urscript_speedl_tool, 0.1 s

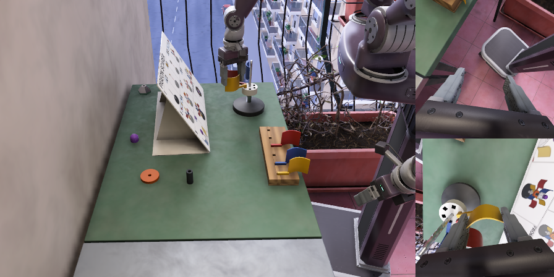R 82 635 1182, 1 100 -3, -89 -1 -45, 59. L 421 698 661, -17 87 45, 94 0 34, 74. Base. Camera 781, -1 61 79, 100 1 0

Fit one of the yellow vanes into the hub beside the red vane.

speedl(in_tool([0.000, 0.000, 0.016, 0.00, 0.00, 0.00]), a=5) # right
rq_move(105) # right
speedl(in_tool([0.000, 0.000, 0.000, 0.00, 0.00, 0.00]), a=5) # left
rq_move(55) # left
set_base([0.000, 0.000, 0.00])
